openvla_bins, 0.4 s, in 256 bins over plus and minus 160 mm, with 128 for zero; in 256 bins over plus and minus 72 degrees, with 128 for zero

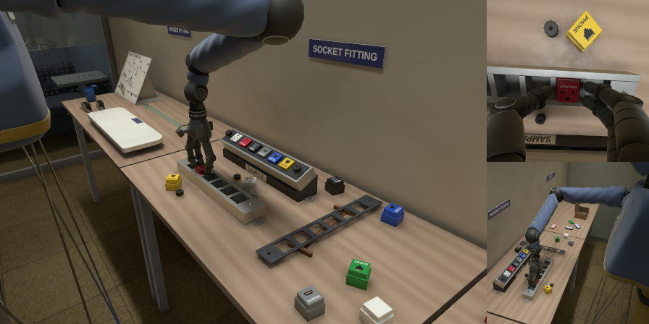R -144 11 1268, 3 90 44, -56 -34 75, 53, tips 0 -38 176, 15 37 178, -15 37 178. Base. Camera 1396, -4 -90 -43

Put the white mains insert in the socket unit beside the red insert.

128 117 122 129 129 128 94 128 127 128 128 128 128 128 128 128 128 128 128
